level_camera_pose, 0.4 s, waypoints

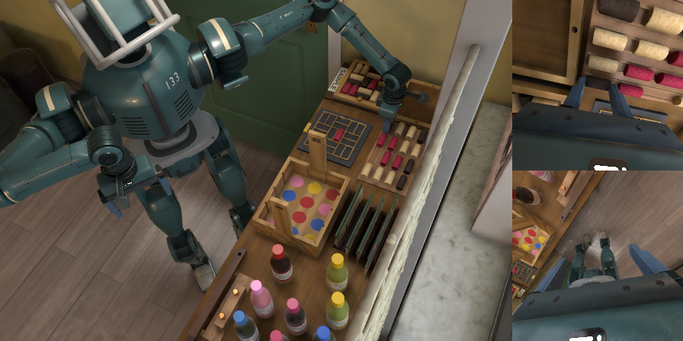R -375 869 526, 0 100 0, -91 0 -42, 110. L 266 1185 943, 0 100 2, -48 2 -88, 44. Base. Camera 1221, -11 82 55, 99 13 0
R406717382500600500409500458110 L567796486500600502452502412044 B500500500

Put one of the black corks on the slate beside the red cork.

L566790485500600502452502412038
